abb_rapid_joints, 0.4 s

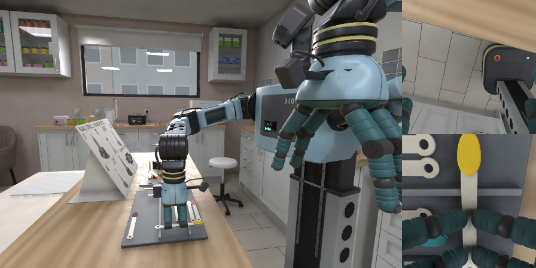R joints 76 12 -90 79 77 -84 -8, 478 4 11, 0 0 -100, 24 97 0, 2, tips 19 -9 109, 19 10 109, -19 10 109, -19 -9 109. L joints -10 113 26 113 117 -94 121, 392 350 256, 0 0 -100, 0 -100 0, 112, tips 19 66 131, 19 -66 131, -19 -66 131, -19 66 131. Torso joints 695. Base. Camera 640 509 336, -42 -90 -13, -91 42 1
T_ROB_R: MoveAbsJ [76.3,12.3,-90.3,79.3,77.5,-84.3,-8.2], vmax, fine, tool0;
T_ROB_R: g_MoveTo 2.3;
T_ROB_R: Set_thumb [18.6,-8.7,108.8];
T_ROB_R: Set_index [18.6,9.8,108.9];
T_ROB_R: Set_middle [-18.6,9.8,108.8];
T_ROB_R: Set_ring [-18.6,-8.7,108.8];
T_ROB_L: MoveAbsJ [-10.4,113.2,25.8,112.8,116.6,-93.6,121.1], vmax, fine, tool0;
T_ROB_L: g_MoveTo 111.7;
T_ROB_L: Set_thumb [18.6,66.1,131.0];
T_ROB_L: Set_index [18.6,-66.1,131.0];
T_ROB_L: Set_middle [-18.6,-66.1,131.0];
T_ROB_L: Set_ring [-18.6,66.1,131.0];
Set_torso [694.9];
Set_base [0.0,0.0,0.0];

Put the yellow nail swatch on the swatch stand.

T_ROB_R: MoveAbsJ [79.9,21.4,-87.7,90.1,80.7,-88.4,-2.1], vmax, fine, tool0;
T_ROB_R: g_MoveTo 0.0;
T_ROB_R: Set_thumb [18.6,-6.3,107.1];
T_ROB_R: Set_index [18.6,5.8,106.0];
T_ROB_R: Set_middle [-18.6,6.2,106.0];
T_ROB_R: Set_ring [-18.6,-5.1,105.9];
T_ROB_L: MoveAbsJ [-10.4,113.3,25.9,112.9,116.6,-93.6,121.2], vmax, fine, tool0;
Set_base [-0.1,-0.2,0.0];
